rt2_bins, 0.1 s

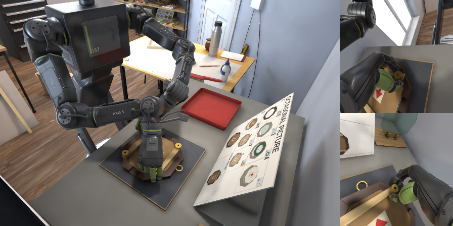R 599 -183 52, 0 0 -100, 68 -73 0, 28, tips 15 25 125, 24 68 125, 6 68 125, -10 40 66, -22 39 59. L 437 -62 52, 0 -1 -100, 61 79 0, 28, tips 15 -25 124, 24 -68 126, 6 -68 125, -10 -40 66, -22 -39 59. Base. Camera 876 -457 632, -50 59 -64, 75 67 4

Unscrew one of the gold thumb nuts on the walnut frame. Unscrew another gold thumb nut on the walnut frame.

0 128 128 128 128 128 128 212 128 129 128 128 127 128 128 128 128 128 128 128 128 128 128 128 128 128 128 128 128 206 128 128 128 128 129 128 128 129 128 128 128 128 128 128 128 128 128 128
